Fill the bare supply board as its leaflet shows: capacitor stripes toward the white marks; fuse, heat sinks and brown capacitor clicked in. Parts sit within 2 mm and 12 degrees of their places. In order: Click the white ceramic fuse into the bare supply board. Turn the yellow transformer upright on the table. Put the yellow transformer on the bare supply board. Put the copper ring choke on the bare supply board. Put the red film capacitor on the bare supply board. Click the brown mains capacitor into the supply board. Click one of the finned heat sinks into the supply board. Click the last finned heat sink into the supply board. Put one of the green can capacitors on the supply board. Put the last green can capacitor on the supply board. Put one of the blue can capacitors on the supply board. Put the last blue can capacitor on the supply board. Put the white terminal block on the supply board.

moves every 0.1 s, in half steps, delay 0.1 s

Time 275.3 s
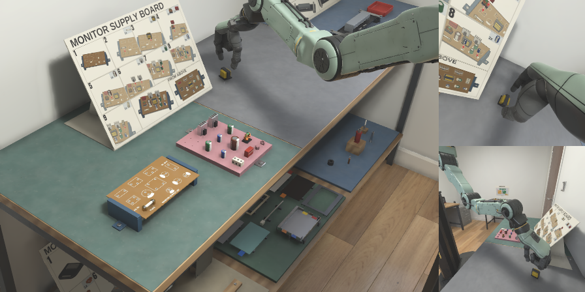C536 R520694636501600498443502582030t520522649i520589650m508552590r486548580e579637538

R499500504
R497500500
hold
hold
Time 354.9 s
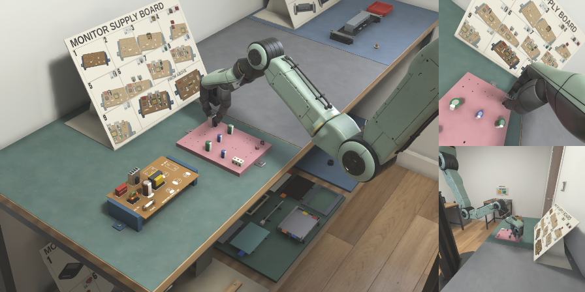C536 R511701568498600502424497565000t520542649i521572650m507552590r487548580e593672490

Rt500505498i501495498m500500499r500500499
Rt501510497i502490497m501499496r500500496
Rt501513496i502488496
Rt501512496m500500496r500500496
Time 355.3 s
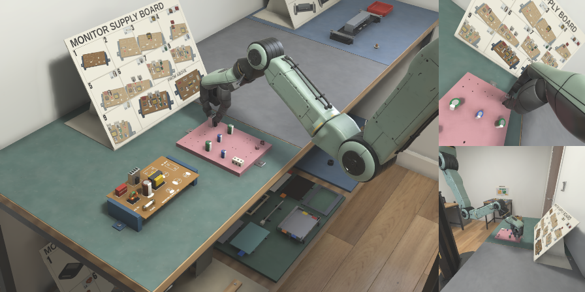C536 R511701568498600502424497565000t520544649i522570650m508551587r487548576e593672490

Rt501513496i501488496m500500496r500500497
Ri502488496m500500496r500500497
Rm500500496r500500497
Rm500500496r500501497
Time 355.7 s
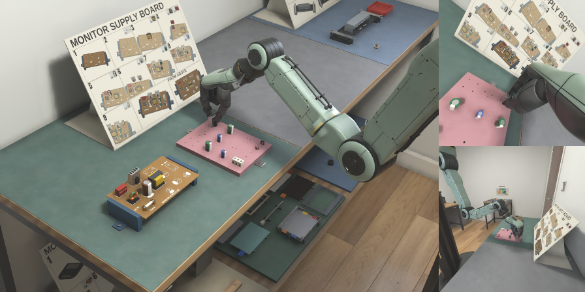C536 R511701568498600502424497565000t519544649i522570650m508552582r487548573e593672490

hold
R501494499m500500496r500501497
R501484499
R499468499
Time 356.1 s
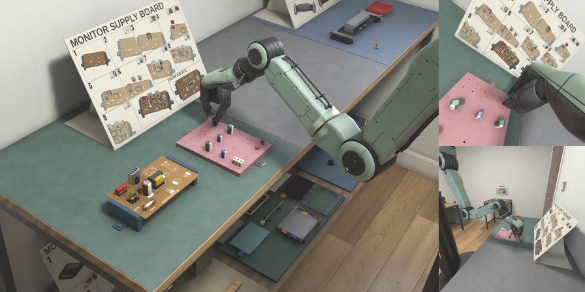C536 R511700568498600502424497565000t519544649i522570650m508552578r487550569e593672491

R496456496t502512496m500502498r500502498
R489450480
R479452465
R466464444
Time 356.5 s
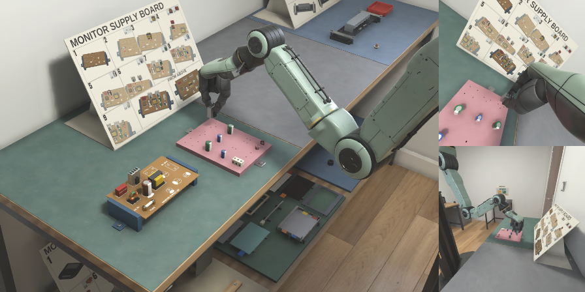C536 R508690564497600502424496565000t520544648i522570650m508554576r487551567e590671491

R454478427
R450492417
R447498414
R446500413
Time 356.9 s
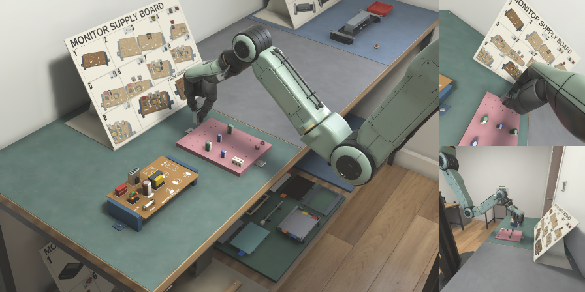C536 R499687549498600503424497565000t520544648i522570650m508554576r487552567e588671487

R446500410
R446500410
R447500411
R446500413
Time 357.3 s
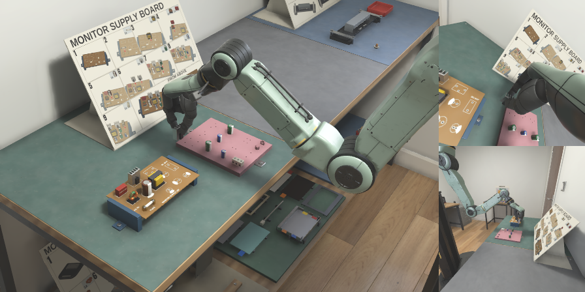C536 R486687527498600503424497565000t520544648i522570650m508554576r487552567e583671479

R447500414
R453500422
R460502435
R471510455
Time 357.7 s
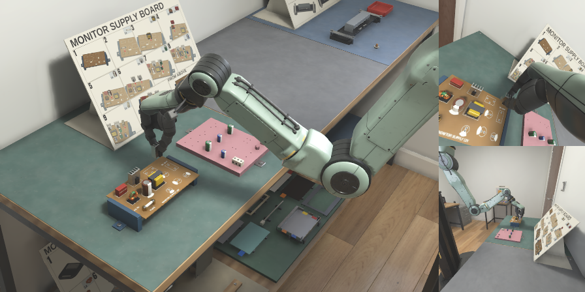C536 R476687510498600503424497565000t520544648i522570650m508554576r487552567e577670474

R484516473
R493518487
R499516496
R500510500
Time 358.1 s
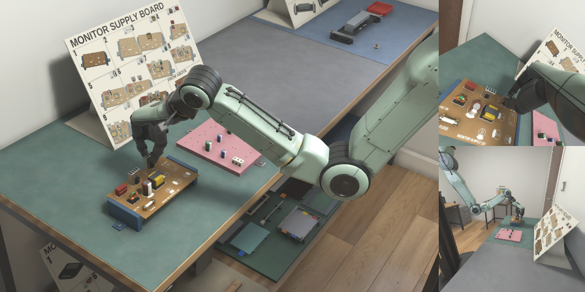C536 R474691506498600502424497565000t520544648i522570650m508554576r487552567e577670473

hold
hold
hold
R504500499501502504500
R506500497503504508500
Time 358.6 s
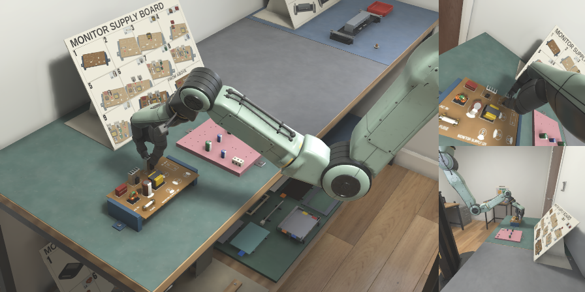C536 R473691506498600502424497565000t520544648i522570650m508554576r487552567e578670473

R504502499504504507500
R500504500
R499506501
R499506504
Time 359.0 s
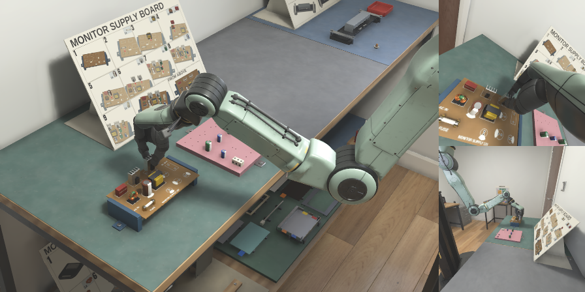C536 R474692506493600505426492567000t520544648i522570650m508554576r487552567e581671472

R500506503
hold
R500502497
hold
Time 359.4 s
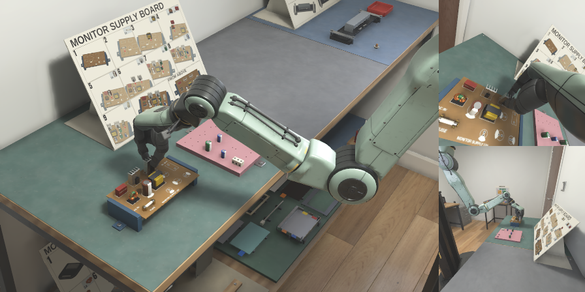C536 R474693506493600504426492567000t520544648i522570650m508554576r487552567e581671472

hold
hold
Rt504518494i503482494
R500502500t504521492i503480492
R500504500
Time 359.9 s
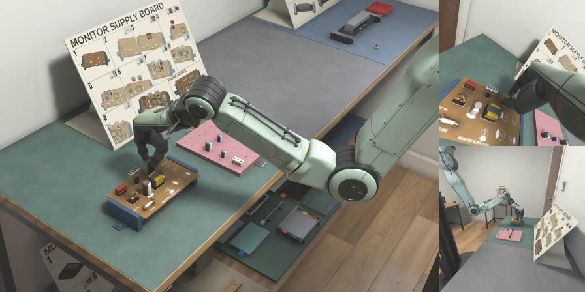C536 R474693506493600505426492567000t520544649i522570650m508554576r487552567e581671472

R500506500i503480492
R500508500
R500512500
R501516499
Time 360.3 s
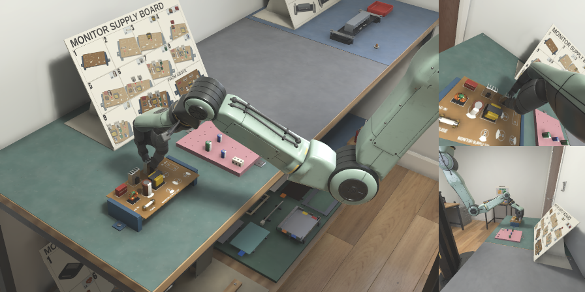C536 R474694506493600505426492567000t520545648i522570650m508554576r487552567e581671472

R501520499
R500522500
R500520500
R500512500t502520492
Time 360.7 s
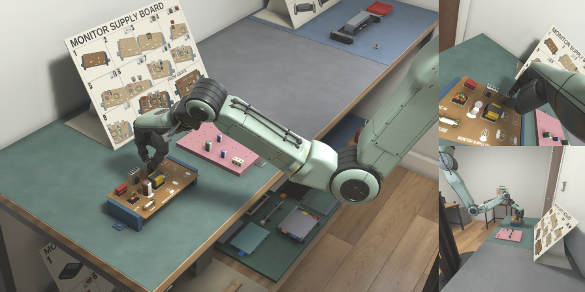C536 R474694506492600505426491567000t520545648i522570650m508554576r487552567e582671472

R500506500
R500500500
R500494500
hold
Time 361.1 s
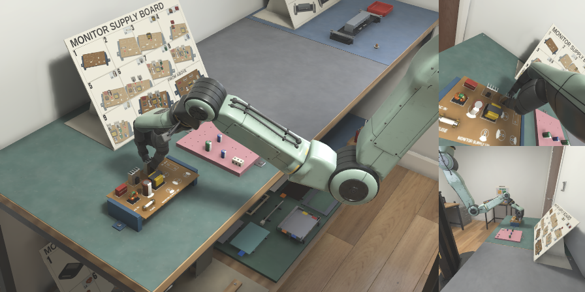C536 R474694506493600505426492567000t520545648i522570650m508554576r487552567e582672472

hold
R501498499t502516495i503484495
R501500499t501505499i501495499
Rt500499500i499500500
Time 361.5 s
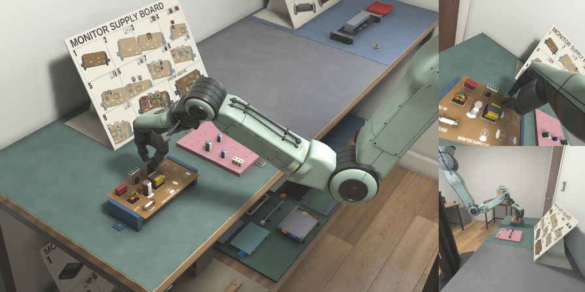C536 R474694506493600505426492567000t520544648i522571650m508554576r487552567e582671472

R500502500i499500500
Rt500499499i500500499
Ri500501499
Rt500497500i500503499
Rt500497500i500503500
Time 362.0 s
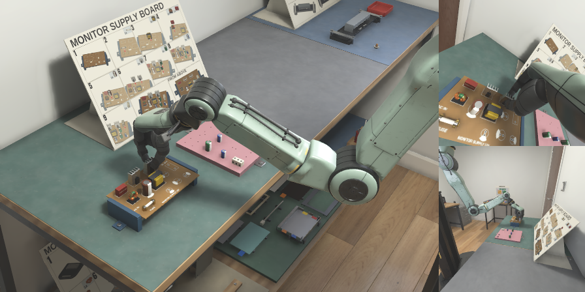C536 R474694506493600505426492567002t520542648i521572650m508554576r487552567e581671472

R500496500
R500488500t500497500m500499505r500498504
R500476500t500496500i499502500r500499506
R500464500t500496501i499502500m500499509r500499506
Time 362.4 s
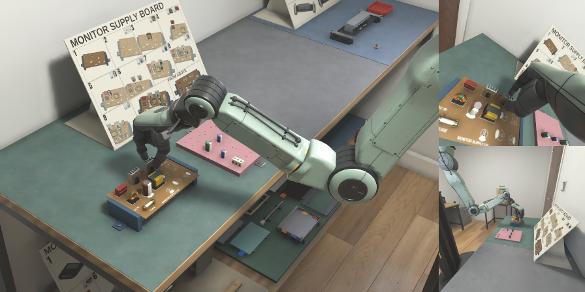C536 R474692506493600504426492567008t520538648i521575650m508553579r487550571e581671472

R504460504499494499500i499502500m500500506r500499507
R511468511499488499500m500501505r500499506
R520480520500482500500m500500503r500499505
R527492527500474500500m499500503
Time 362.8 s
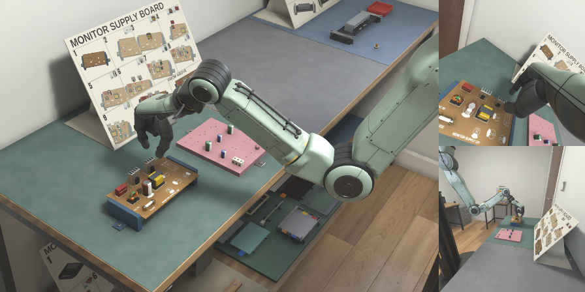C536 R476685508493600504422493562012t519535649i520578650m508553586r487549578e579671473

R533500532500468497500
R536502535499466496500m500500502
R537502537499466499500m500500502
R536500538499464499500
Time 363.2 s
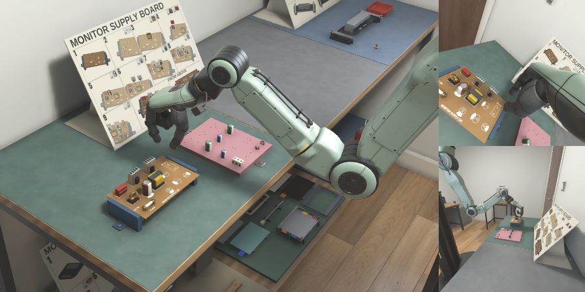C536 R483685515494600502409494541011t519535649i520578650m508552588r487549579e584672477

R537500537499464499500
R537498537499464499500
R536498535501464499500
R534498537501464499500
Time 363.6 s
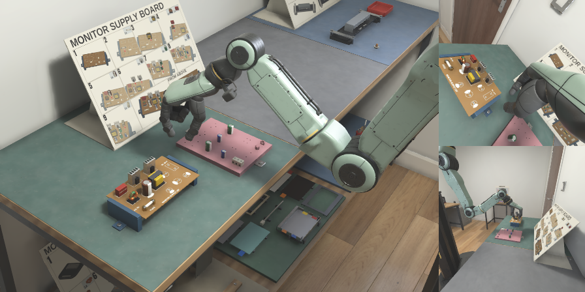C536 R491685523495600500401495515011t519535649i520578650m508552589r487549579e587672482

R537502537500464497500
R537502537500464497500
R536510535500464497500
R536520535500464497500
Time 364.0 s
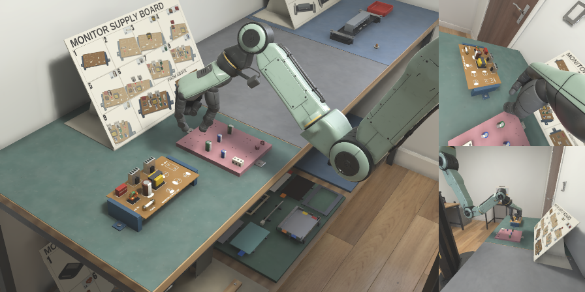C536 R499685531495600500401495487011t519535649i520578650m508552589r487549579e587671489

R533532532499468496500
R527538530500472497500
R521538521501478499500
R514526514500486500500
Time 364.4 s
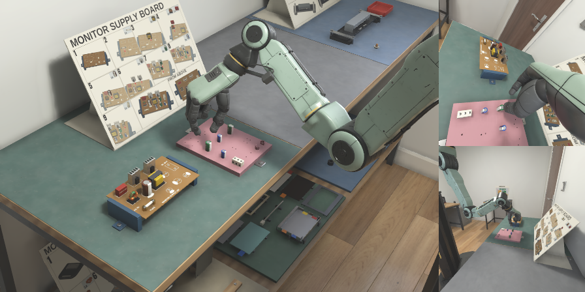C536 R506692538497600499407497464011t519535649i520578650m508552589r487549579e587669495

R507512507499494499500
R503504503
hold
hold
hold
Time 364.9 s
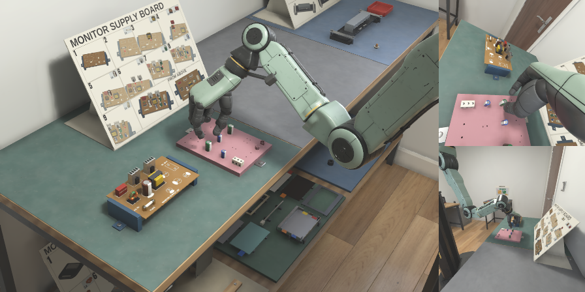C536 R507695539498600499409497460011t519535649i520578650m508552589r487549579e588668497

R500506500
R503514500
R503524500
R500532500
R500528500
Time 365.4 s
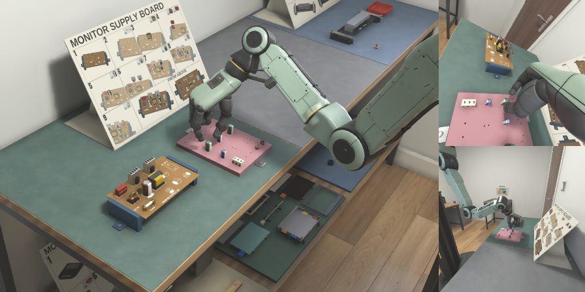C536 R507698539498600498409497460011t519535649i520578650m508552589r487549579e588669496

R500520500t500502500i500499500
R500512500t500506500i500496500
R501506499
Rt500505500i501495500
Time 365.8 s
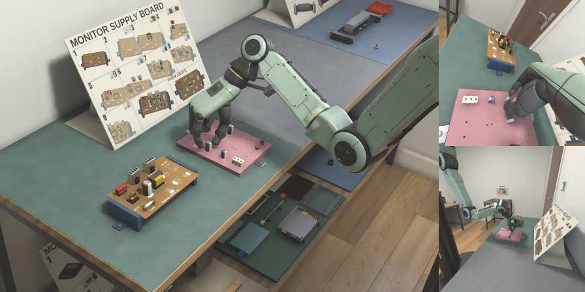C536 R507703539498600498409497460007t519538649i521576650m508552589r487549579e589669495

R500500500t500505500i501495500
Rt500505500
Rt500503499i500497499
Rt501507497i501494497m500500496r500500497
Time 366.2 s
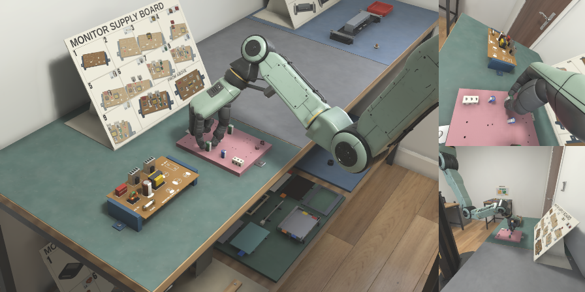C536 R507703539498600499409497460002t519541650i521573651m508553590r487549579e589669495

Ri501493497
Rt501509497i501492498r500500496
R500492500t501508498m500500496r500500497
R499482499r500500497
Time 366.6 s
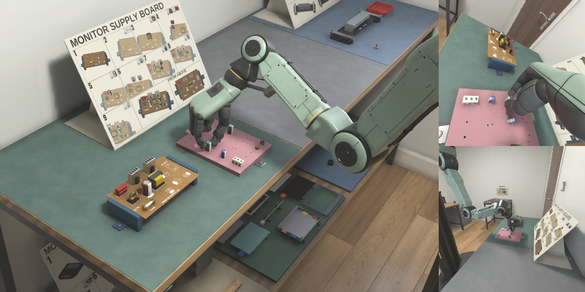C536 R507703539498600499409497460002t520542648i521572650m508553586r487549576e589669495

R496466496501504501500m500500496r500500497
R494452492500510500500m500500496r500500497
R491442483500518500500r500501497
R486440477500526500500m500500496r500501497
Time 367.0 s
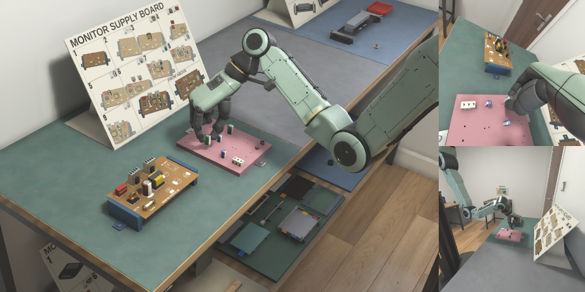C536 R506694538498600499406497465002t519542649i521572650m508553581r487549572e588669495

R481454473500532500500
R479468470500536500500m500501497r500501497
R479484468500538500500
R479496468500538500500
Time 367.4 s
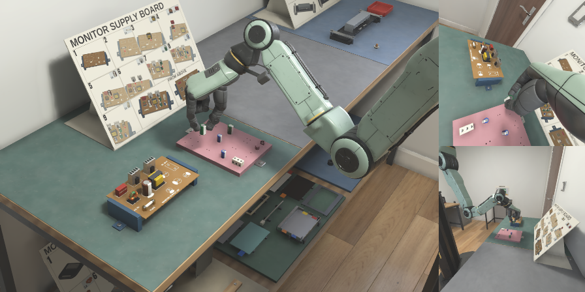C536 R503686533497600500401497486002t519542649i521572650m508553577r487550569e589671491

R479500468500538500500m500500499r499501499
R480500469500538500500
R479498470500538500500
R477500469500538500500
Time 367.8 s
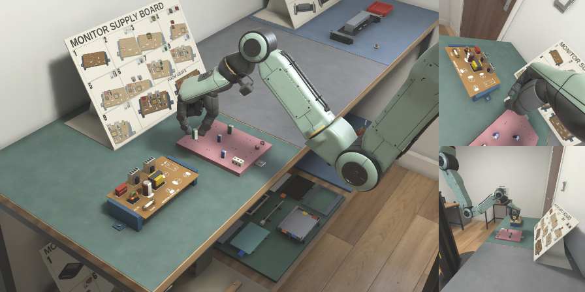C536 R498685525498600500402498519002t519542649i521572650m508554576r486551567e590673482

R477500469501538501500
R479500468501538501500
R479500468500538500500
R480500469500538500500
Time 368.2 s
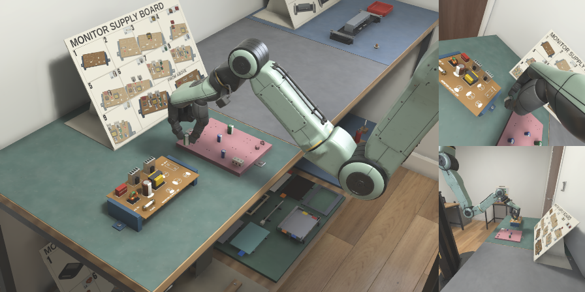C536 R493685518498600501412497547002t519542649i521572650m508554576r486551567e589673477

R480500469500536500500
R479500468500536500500
R477500469500538500500
R477500469500538500500
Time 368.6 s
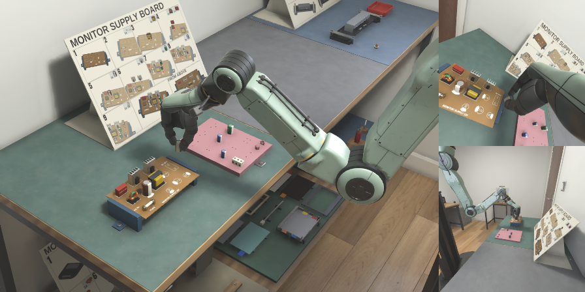C536 R488685511498600501429498570002t519542649i521572650m508554576r486551567e585672473

R480500469501536499500
R479500470501536499500
R483504475500530500500
R487510482500522500500
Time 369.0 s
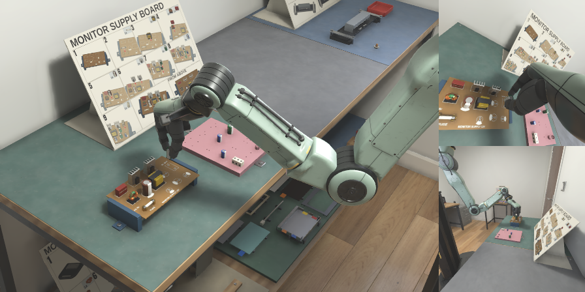C536 R484685505498600502451497587002t519542649i521572650m508554576r486551567e578670470

R491524489500514500500
R496532493500508500500
R500530497
R500520500
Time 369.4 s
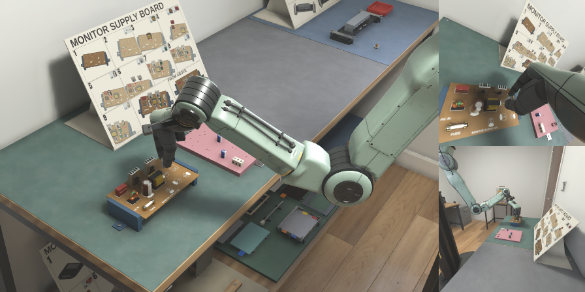C536 R482690502499600502460497592002t519542649i521572650m508554576r486551567e577670468

R500510500
hold
hold
hold
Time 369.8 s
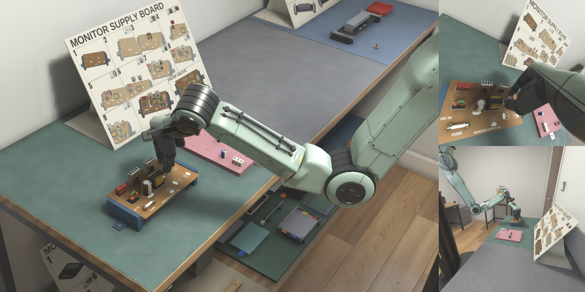C536 R482693502499600502460497592002t519542649i521572650m508554576r486551567e578670468

R500504500503502500500
R500506500506504503500
R501506501504504501500
R503506503
R501506501
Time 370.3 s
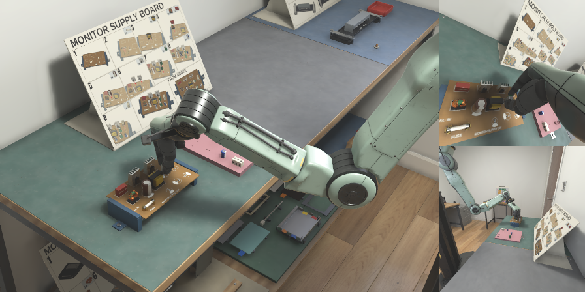C536 R482694503498600505462494592002t519542649i521572650m508554576r486551567e579671468

R500504500
R499502499
hold
hold
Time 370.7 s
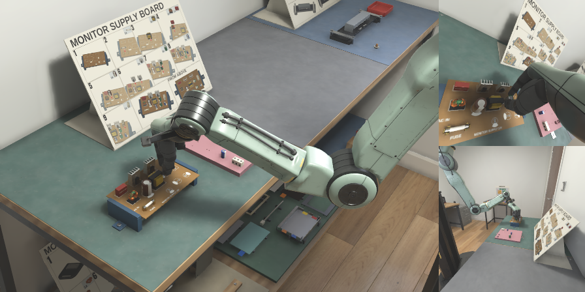C536 R482695503498600505462494592002t519542649i521572650m508554576r486551567e579671468

hold
R500506500
R500510500t502506499i501494499
Rt500502500i500498500
R500500500t500499500i500501500
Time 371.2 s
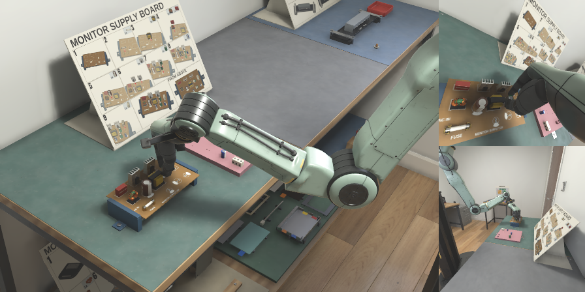C536 R482696503498600505462494592002t520542649i521572650m508554576r486551567e579671468

hold
Rt500499499i500501499
Rt500499500
Rt500497500i499503500
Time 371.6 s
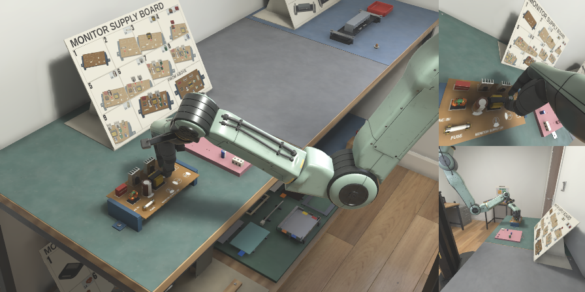C536 R482696503498600505462495592005t519540648i521574650m508554576r486551567e579671468

Rt500497500i499503500
Rt500497500m500500502r500499503
R500496500t500498500m500496505r501497507
R500488500m500499508r501497508
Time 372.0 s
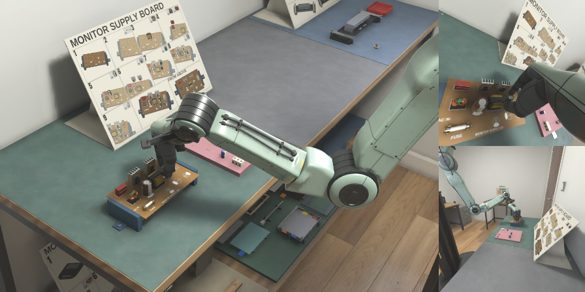C536 R482696503498600505462494592009t519537649i521577650m508554577r486551569e579671468

R500478500t500498500i500501500m500500505r500498508
R500462500m500500504r500500506
R501452501500498500500m500500503
R507450507500494500500
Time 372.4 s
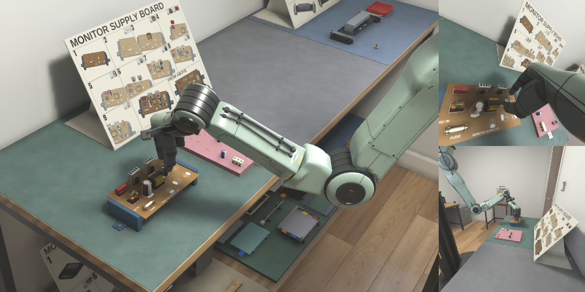C536 R483688503498600505462494592011t519535649i521578650m508551584r487548579e577670468

R511458517500488500500m500500503r500500501
R519472527500480500500m500500503
R524486535500474500500
R530496544499468499500m500501502
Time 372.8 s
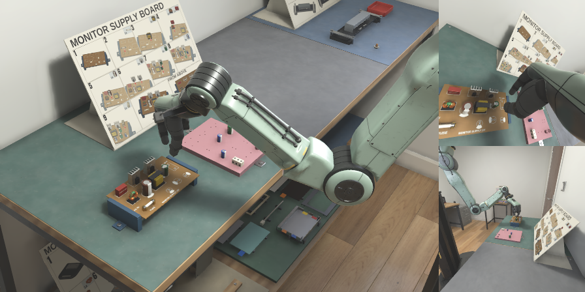C536 R485682507497600505451494587011t519535649i521578650m508551587r487548580e578670470

R533500547499464499500m500501502
R533500547500464500500
R533500547500464500500
R534500548500466500500
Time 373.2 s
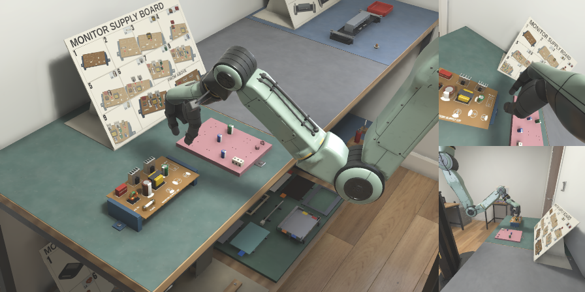C536 R492681517497600504430495571011t519535649i521578650m508552589r487548580e586673474

R534500548500466500500
R533500547500464500500
R533500547499464499500
R534500548499464499500
